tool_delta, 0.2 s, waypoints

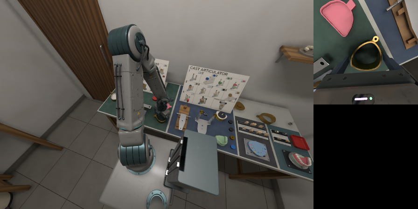R 34 705 404, 0 100 0, 69 0 -72, 103. Base. Head -74 54. Camera 733, 0 80 59, 100 0 0

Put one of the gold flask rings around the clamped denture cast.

R500500500500500500477 B500500500
